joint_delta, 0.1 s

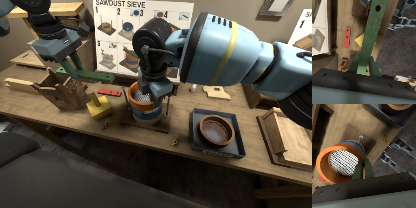R joints 126 -3 -88 82 -85 93 -53, 458 99 926, 0 0 -100, -67 -75 0, 7. L joints -20 114 62 108 107 -93 -48, 464 378 993, 0 0 -100, -100 -6 0, 27. Torso joints 356. Base. Camera 205 21 1251, 60 17 -78, 28 -96 0

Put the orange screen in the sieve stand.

R480501484504481481501493 L500500500500500500500473 B500500500
